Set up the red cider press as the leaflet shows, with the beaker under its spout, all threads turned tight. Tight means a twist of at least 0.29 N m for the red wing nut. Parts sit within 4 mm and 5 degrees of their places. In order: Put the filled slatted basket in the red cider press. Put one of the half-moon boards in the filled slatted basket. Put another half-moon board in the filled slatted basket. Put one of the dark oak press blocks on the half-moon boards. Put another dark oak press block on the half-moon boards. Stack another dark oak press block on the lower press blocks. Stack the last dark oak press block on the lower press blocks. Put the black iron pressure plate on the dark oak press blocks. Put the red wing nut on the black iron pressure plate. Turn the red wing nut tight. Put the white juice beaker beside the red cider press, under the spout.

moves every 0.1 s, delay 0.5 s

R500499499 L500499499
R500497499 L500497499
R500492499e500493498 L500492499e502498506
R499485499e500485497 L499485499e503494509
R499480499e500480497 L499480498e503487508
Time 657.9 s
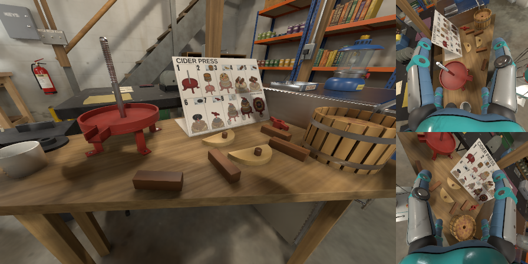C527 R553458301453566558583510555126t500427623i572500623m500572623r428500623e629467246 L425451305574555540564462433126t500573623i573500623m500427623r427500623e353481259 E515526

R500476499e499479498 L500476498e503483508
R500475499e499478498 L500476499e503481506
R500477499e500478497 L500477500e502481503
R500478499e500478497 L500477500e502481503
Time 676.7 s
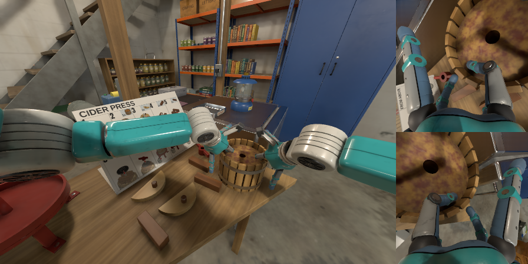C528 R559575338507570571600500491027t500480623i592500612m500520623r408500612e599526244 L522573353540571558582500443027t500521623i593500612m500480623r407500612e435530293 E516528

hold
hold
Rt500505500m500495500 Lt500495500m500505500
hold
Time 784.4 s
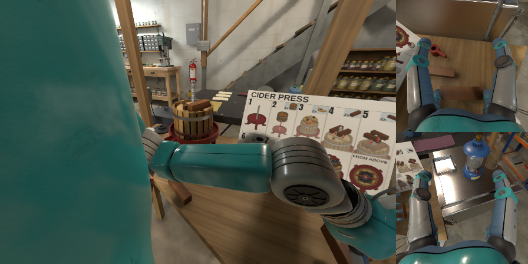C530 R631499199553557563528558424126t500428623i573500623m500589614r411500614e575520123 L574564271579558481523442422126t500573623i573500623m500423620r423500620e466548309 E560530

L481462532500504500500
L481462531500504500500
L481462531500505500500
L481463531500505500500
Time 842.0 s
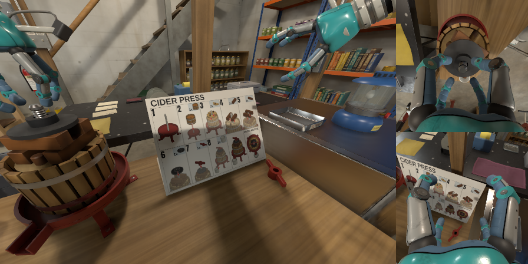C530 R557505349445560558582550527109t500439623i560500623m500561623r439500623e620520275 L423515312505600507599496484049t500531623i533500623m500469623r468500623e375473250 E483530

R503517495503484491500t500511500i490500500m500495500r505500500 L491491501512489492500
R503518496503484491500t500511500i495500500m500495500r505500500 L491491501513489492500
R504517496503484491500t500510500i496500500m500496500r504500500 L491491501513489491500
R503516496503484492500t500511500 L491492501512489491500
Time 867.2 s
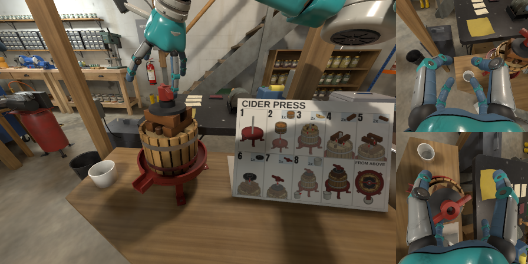C530 R471512337463585539573501568126t500428623i573500623m500573623r428500624e561483316 L407500316519558579578443524049t500531623i532500623m500469623r468500623e357480214 E483530

R516499537e510497503
R530499528r505500501
R540499512501499500500r504500501
R538500499r502500501
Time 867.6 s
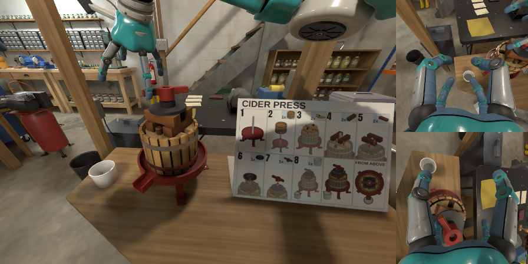C530 R458512345464585538574501568126t500428623i573500623m500573623r423500622e547481314 L407500316519558579578443524049t500531623i532500623m500469623r468500623e357480214 E483530

R522500496
R506499497r499500500
Rr498500499
R500498499r497500499
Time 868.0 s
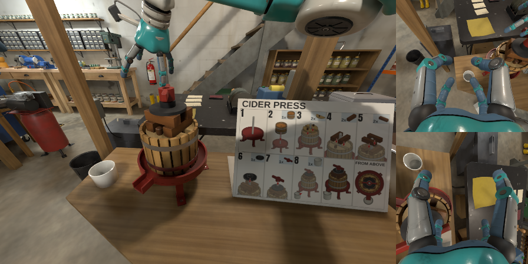C530 R471513357463585539573500568126t500428623i573500623m500573623r430500623e556481316 L407500316519558579578443524049t500531623i532500623m500469623r468500623e357480214 E483530

Rr497500499
Rr496500499
hold
R501497499r497500499
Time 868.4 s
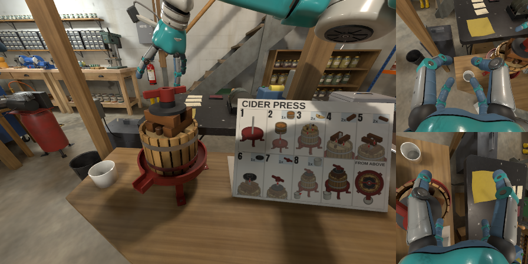C530 R474513356463585539573500568126t500428623i573500623m500573623r430500624e562482316 L407500316519558579578443524049t500531623i532500623m500469623r468500623e357480214 E483530

hold
hold
hold
R511499483r497500499
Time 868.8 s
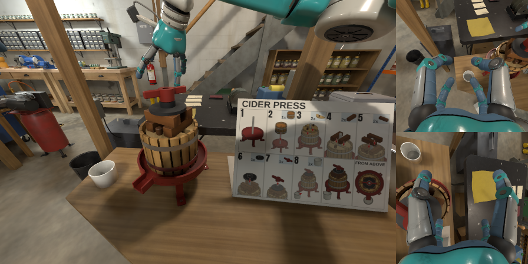C530 R474513356463585539573500568126t500428623i573500623m500573623r428500624e562482316 L407500316519558579578443524049t500531623i532500623m500469623r468500623e357480214 E483530

R519500467
R509501459r496500498
R494500461499501500500e496500500
R491499475499508499500
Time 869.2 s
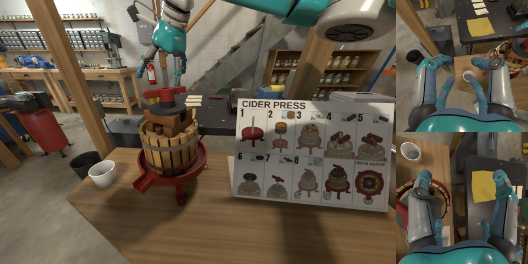C530 R475512355463585539573500568126t500428623i573500623m500573623r428500624e562482316 L407500316519558579578443524049t500531623i532500623m500469623r468500623e357480214 E483530

R497498491500515500500
R501498498500518501500
R501498499499519500500r499500499
R499499498499518500500
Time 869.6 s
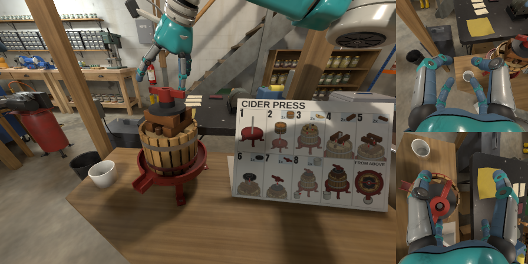C530 R477513340464585539574500567126t500428623i573500623m500573623r426500623e567484316 L407500316519558579578443524049t500531623i532500623m500469623r468500623e357480214 E483530

R498498498500516501500
hold
R496498497499504501500
hold
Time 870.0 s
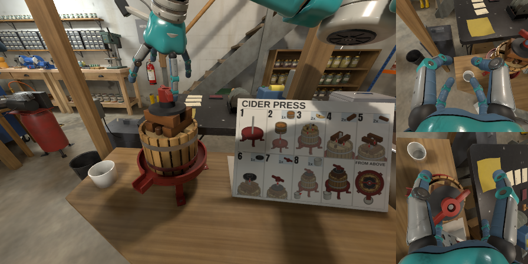C530 R478513340475585547588500548126t500428623i573500623m500573623r427500623e561483316 L407500316519558579578443524049t500531623i532500623m500469623r468500623e357480214 E483530

hold
R496498497500505502500r498500500
R496498497500510502500
R496498497499511502500
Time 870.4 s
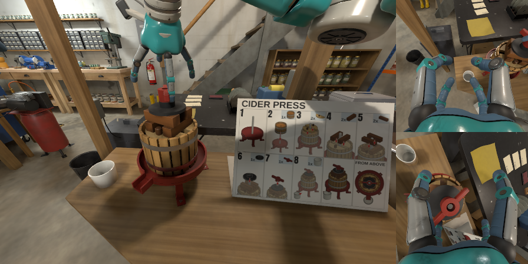C530 R478513340482585550593499535126t500428623i573500623m500573623r427500623e558483316 L407500316519558579578443524049t500531623i532500623m500469623r468500623e357480214 E483530

R495498497499511502500
hold
R493498497500504503500
Rr498500499
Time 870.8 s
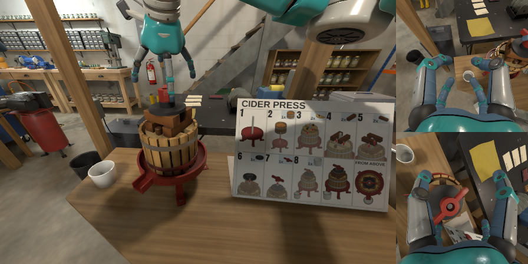C530 R479513340486585551595498530126t500428623i573500623m500573623r427500623e556483316 L407500316519558579578443524049t500531623i532500623m500469623r468500623e357480214 E483530

hold
Lt500501500m500499500
hold
Lt500505500i504500500m500495500r496500500
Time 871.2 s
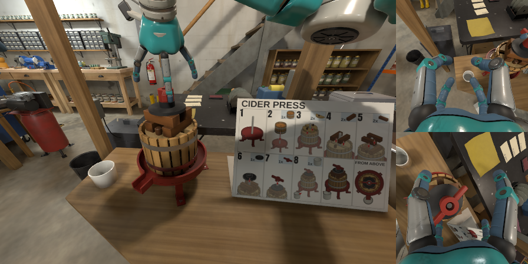C530 R479513340490585552598498522126t500428623i573500623m500573623r427500623e554483315 L407500316519558579578443524049t500531623i532500623m500469623r468500623e357480214 E483530

Lt500513500i512500500m500487500r487500500
Lt500520500i520500500m500480500r479500500
Lt500523500i526500500m500475500r474500500
Lt500527500i527500500m500473500r472500500
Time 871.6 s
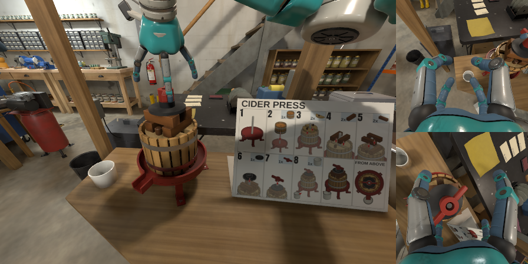C530 R479513340490585552598498522126t500428623i573500623m500573623r427500623e555483315 L407500316519558579578443524050t500532623i532500623m500468623r468500623e357480214 E483530

Lt500522500i523500499m500477499r481500500
hold
Lr494500499
hold
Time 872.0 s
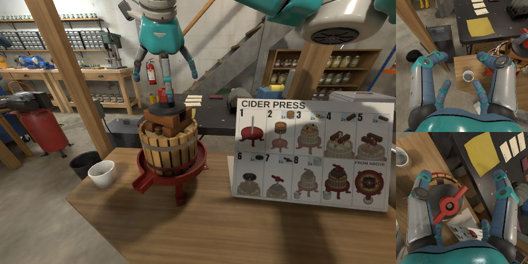C530 R479513340490585552598498522126t500428623i573500623m500573623r427500623e555483315 L407500316519558579578443524095t500555623i554500624m500446624r446500624e357480214 E483530

R495498498500500502500 L500504500t500497500i497500500m500503500r501500500
R498499499500495501500r499500498 L502511502500502500500t500496500
R500499499500492500500 L505521505501504500500e504524504
R500498500500490501500 L509530507501505499500e509541506
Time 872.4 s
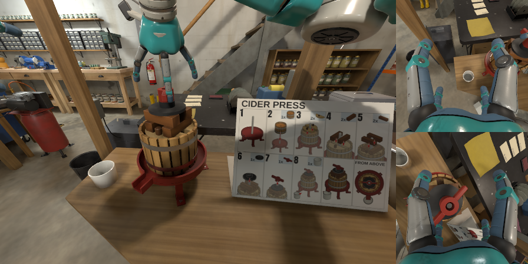C530 R479513340490585552598498522126t500428623i573500623m500573623r427500623e555483315 L407500316519558579578443524126t500573623i572500623m500428623r429500623e357480214 E483530

R501489501500491501500r499500500 L511537509501505499500e512544507
R501474500r500500501e504484503 L512542511501506500500e512535507
R511467501500500503500 L513544511501506500500e511527507
R529473503500503507500 L513544511501506500500
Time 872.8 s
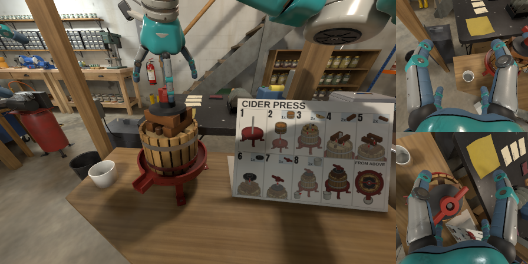C530 R479513340486585551595498530126t500428623i573500623m500573623r428500622e557483316 L409505317521558579579443521125t500569623i569500623m500431623r431500624e358485215 E483530

R545484506500505511500 L514543511501506499500
R552492507501506513500 L514543512501507499500
R553497507501507513500 L512542511501506500500
R554499507501507513500e564511482 L510538509501505500500e511513510
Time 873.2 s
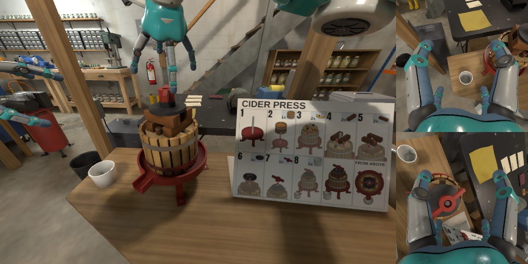C530 R483503341479584550593501537126t500428623i573500623m500573623r426500623e562478317 L414527323529557577580442513124t500569623i569500623m500431623r431500624e364501218 E483530

R555499507501507513500e564507476 L509532508501505500500
R555498507502507513500 L508525507501504500500
R554498507502506513500 L506519504501503499500
R554499507501506513500 L504512503
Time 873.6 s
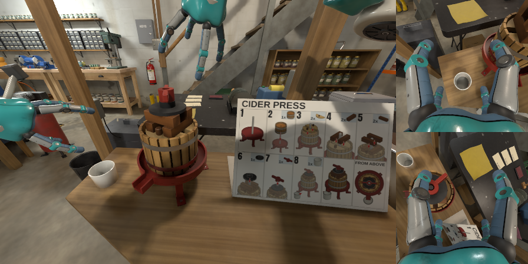C530 R502500343469579553594517529126t500428623i573500623m500573623r427500623e586483314 L419544328536556575581441505124t500569623i569500623m500431623r431500624e369511222 E483530

R553499506501507513500 L502506502500501500500
R550499506501506512500e545489453 L501502500
R544499506501505511500e535485457
R537498505501505509500
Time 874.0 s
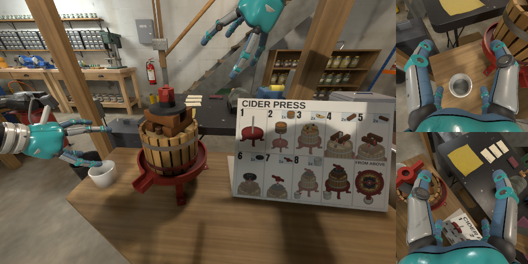C530 R529500347459570559591538519126t500428623i573500623m500573623r427500623e614486301 L423557331541554574580440499124t500569623i569500623m500431623r431500624e373514226 E483530

R528499503501504507500
R519500502501502505500
R511499501500501502500
hold
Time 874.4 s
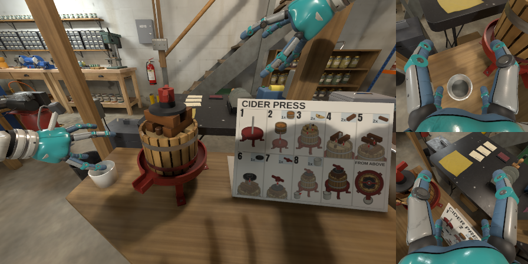C530 R547500350453562563585552513126t500428623i573500623m500573623r427500623e633482281 L423559332541554573580441499124t500569623i569500623m500431623r431500624e374515227 E483530

R501499500
hold
hold
hold
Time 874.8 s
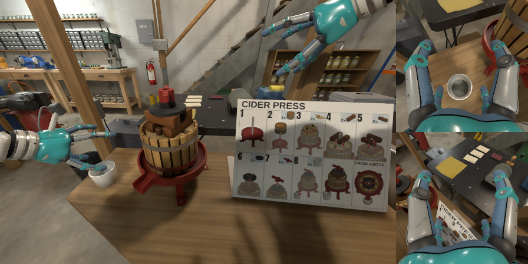C530 R556500351451557565581558510126t500428623i573500623m500573623r427500623e639479272 L423559332541554573580440499124t500569623i569500623m500431623r431500624e374515227 E483530

hold
R500499499
R500500499
hold
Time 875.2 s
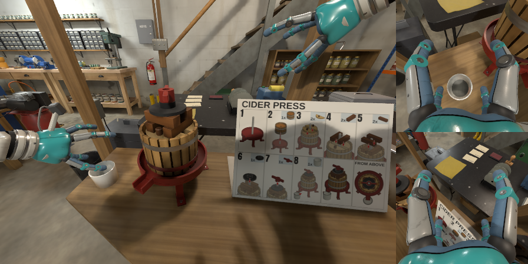C530 R557500351451558565581558510126t500428623i573500623m500573623r427500623e639479272 L423559332541554573580440499124t500569623i569500623m500431623r431500624e374515227 E483530

hold
hold
L500505503
L500513506
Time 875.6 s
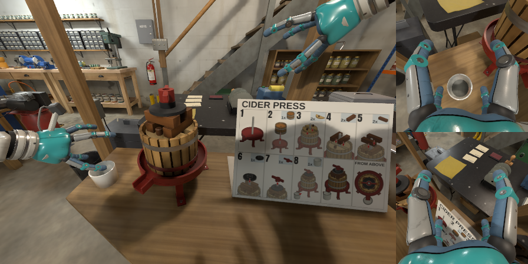C530 R556500351451558565581558510126t500428623i573500623m500573623r427500623e639479272 L423559332541554573580441499124t500569623i569500623m500431623r431500624e374515227 E483530

L500520507
L500524505
L500522503
R500498499 L500518500e504502506
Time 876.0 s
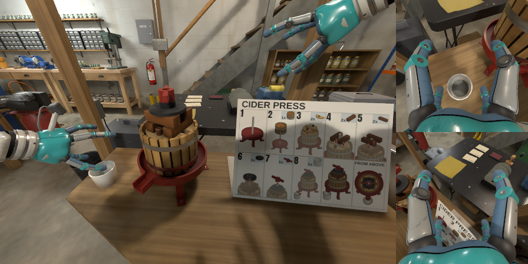C530 R556500351451558565581558510126t500428623i573500623m500573623r427500623e639479272 L423560332541554573580441499124t500569623i569500623m500431623r431500624e374515228 E483530

L500513499e502500505
L500508500e503502504
Le502502501
L500500499
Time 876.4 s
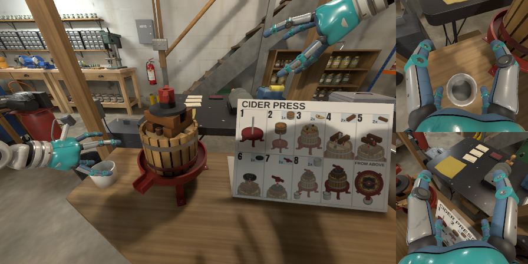C530 R556500351451558565581558510126t500428623i573500623m500573623r427500623e639479272 L423571335541554573580440499124t500569623i569500623m500431623r431500624e378518230 E483530

hold
hold
Lm500503500r502500499
Lm500510502r508500502
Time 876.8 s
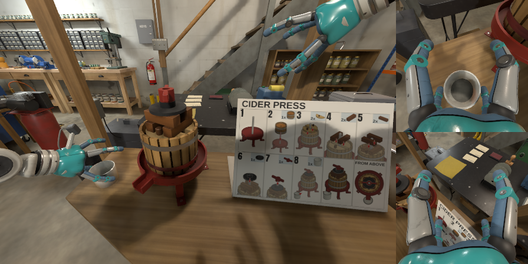C530 R556500351451558565581558510126t500428623i573500623m500573623r427500623e639479272 L423574335541554573580441499124t500569623i569500623m500431623r431500624e379518232 E483530

Lm500510502r509500502
Lm500510502r509500502
Lm500507501
Lm500506500r505500500
Lm500505500r504500500
Lm500506500r504500500
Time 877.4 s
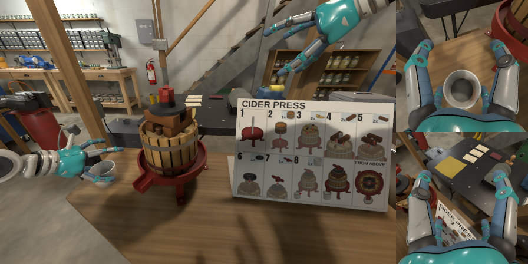C530 R556500351451558565581558510126t500428623i573500623m500573623r427500623e639479272 L423574335541554573580441499119t500569623i569500623m500436624r435500624e379518232 E483530

Lm500507500r506500500
Lm500508500
Lm500507500
hold
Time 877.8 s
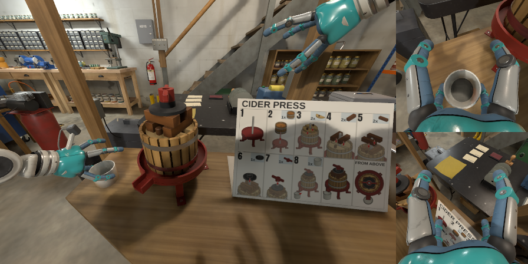C530 R556500351451558565581558510126t500428623i573500623m500573623r427500623e639479272 L423574335541554573580441499112t500569623i569500623m500444625r442500625e379518232 E483530

L501496500m500505501r507500501
L501489500
L500481499
L500477499
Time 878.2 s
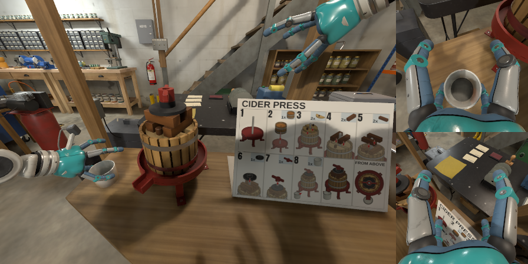C530 R556500351451558565581558510126t500428623i573500623m500573623r427500623e639479272 L423574335541554573580441499110t500569623i569500623m500445625r442500624e379518232 E483530

L500475499
L500479499
L500485499
L500492499
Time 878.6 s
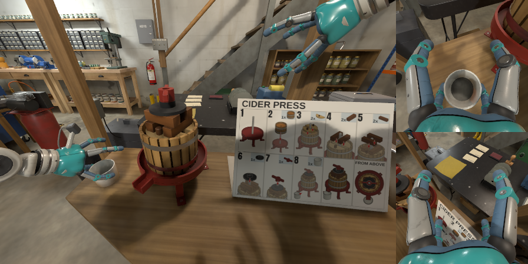C530 R556500351451558565581558510126t500428623i573500623m500573623r427500623e639479272 L423571335541554573580441499111t500569623i569500623m500444625r443500625e378517231 E483530

hold
hold
L507499492
L514500483
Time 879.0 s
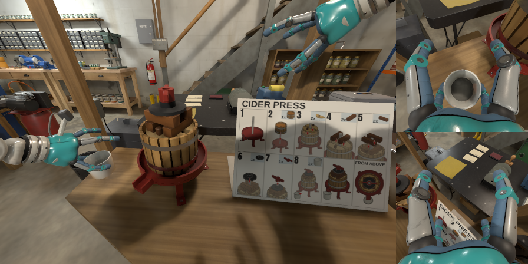C530 R556500351451558565581558510126t500428623i573500623m500573623r427500623e639479272 L423562335541554573580441499111t500569623i569500623m500444625r443500625e375515230 E483530

L522501474
L528502467
L532502462
L534502460500499500500
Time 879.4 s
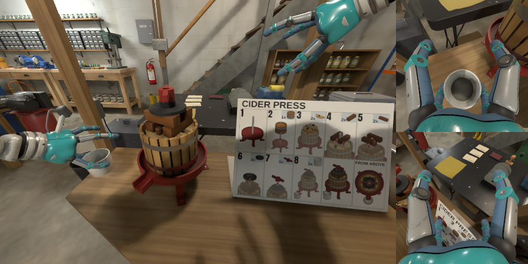C530 R556500351451558565581558510126t500428623i573500623m500573623r427500623e639479272 L424561334541554573580441499111t500569623i569500623m500444625r443500625e375516229 E483530

L534502460
L533502460e518523469
L532502461e523524468
L530502465e529525467
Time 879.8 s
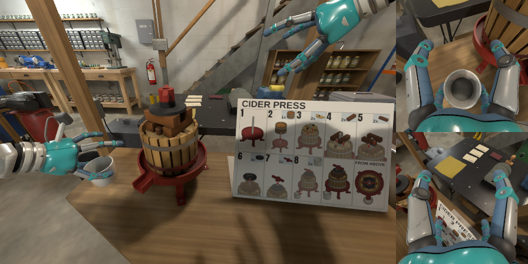C530 R556500351451558565581558510126t500428623i573500623m500573623r427500623e639479272 L434563322541554573580440499111t500569623i569500623m500444625r443500625e378526218 E483530

L522507474e524518473
L514513483e515509482
L507515492500500500500e508505490
L502512497e503502496
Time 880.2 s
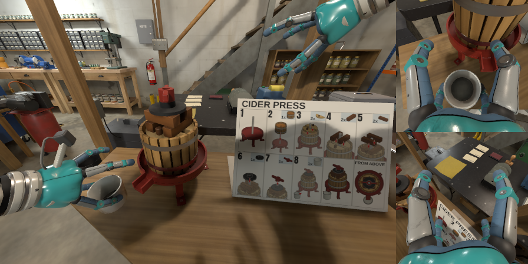C530 R556500351451558565581558510126t500428623i573500623m500573623r427500623e639479272 L448564304540555574580441500111t500569623i569500623m500444625r443500625e387538203 E483530

L500505499e501501499
hold
L500499500
hold
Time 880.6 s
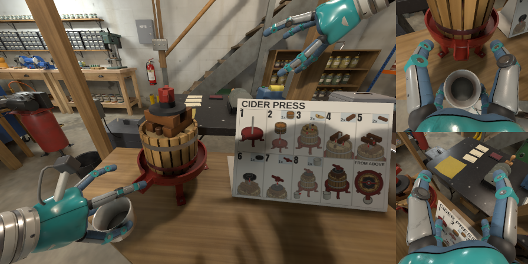C530 R556500351451558565581558510126t500428623i573500623m500573623r427500623e639479272 L456570294540555574581441500111t500569623i569500623m500444625r443500625e395543194 E483530

hold
hold
hold
hold
